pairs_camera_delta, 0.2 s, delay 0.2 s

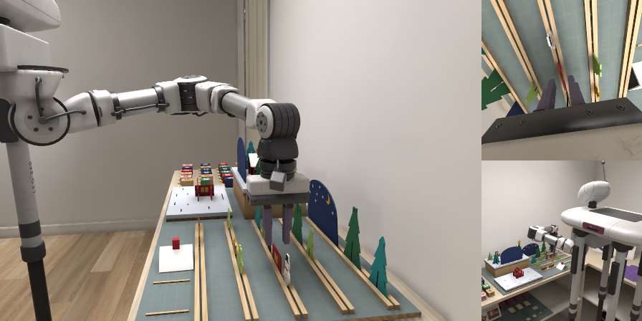R 70 149 643, 1 98 18, -99 4 -12, 24. Base. Camera 334, -1 -98 -17

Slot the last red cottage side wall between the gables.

position x=+0 y=+5 z=+1 rotation rx=-0.1 ry=-0.1 rz=-0.2 | base forward=+0 left=+0 turn_left=+0.0
